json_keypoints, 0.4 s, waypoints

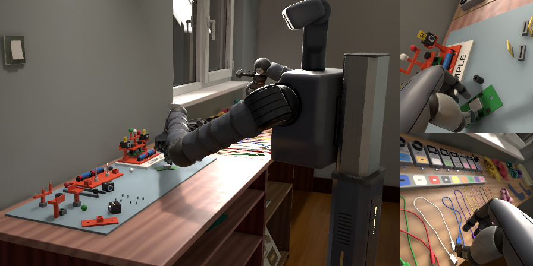R 572 -498 211, -4 -8 -100, 81 -59 1, 13, tips 15 27 124, 15 66 126, 7 44 74, -10 40 66, -22 39 60. L 662 -27 46, 5 9 -99, -87 49 0, 10, tips 15 -29 124, 15 -65 125, 6 -43 74, -10 -40 66, -21 -39 60. Base. Camera -587 1343 551, 61 -77 -21, -78 -62 2
{"right": {"points": [577.5, -488.6, 330.5, 559.2, -488.6, 210.7, 585.6, -507.6, 211.2], "thumb": [14.8, 27.4, 124.5], "index": [15.1, 66.2, 125.8], "middle": [6.6, 43.6, 73.9], "ring": [-10.1, 40.2, 65.8], "little": [-21.5, 38.7, 59.8]}, "left": {"points": [655.3, -37.6, 165.1, 648.8, -19.6, 45.7, 674.7, -34.2, 45.8], "thumb": [15.0, -29.3, 124.2], "index": [15.1, -64.8, 125.3], "middle": [6.2, -43.2, 73.9], "ring": [-9.6, -40.3, 65.8], "little": [-21.5, -39.3, 59.7]}, "base": [0.0, 0.0, 0.000]}

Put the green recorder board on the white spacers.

{"right": {"points": [577.1, -488.8, 330.5, 559.4, -489.1, 210.8, 584.7, -507.5, 211.2], "thumb": [14.7, 27.2, 124.4], "index": [15.1, 66.4, 125.8], "middle": [6.5, 43.5, 73.8], "ring": [-10.2, 40.3, 65.8], "little": [-21.3, 38.6, 59.8]}, "left": {"points": [655.5, -37.2, 162.0, 645.1, -17.3, 42.6, 678.8, -36.2, 42.7], "thumb": [15.0, -23.3, 124.2], "index": [15.1, -70.8, 125.3], "middle": [5.9, -42.6, 73.2], "ring": [-9.7, -39.9, 65.3], "little": [-20.7, -39.6, 59.2]}}
